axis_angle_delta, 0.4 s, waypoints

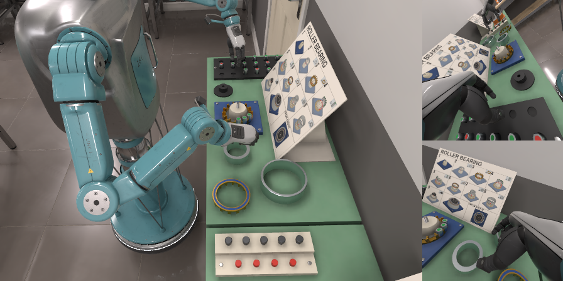R 419 -225 976, 0 43 -90, 100 0 0, 42, tips 15 7 124, 15 86 125, 7 44 74. L 435 255 934, 0 0 -100, -44 90 0, 19, tips 15 -23 125, 16 -70 126, 6 -44 74. Base. Camera 357 -808 1637, -3 67 -75, 100 0 -4

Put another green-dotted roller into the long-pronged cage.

right position: 0.0 0.0 0.0; rotation: -0.96 0.21 -0.18 0.1; gripper: 4.2; thumb: 0.0 0.0 0.0; index: 0.0 0.0 0.0; middle: 0.0 0.0 -0.1
left position: -0.7 5.7 -1.9; rotation: 0.00 0.00 1.00 3.5; gripper: 1.9; thumb: 0.0 0.0 0.0; index: 0.0 0.0 0.0; middle: 0.0 0.0 -0.1
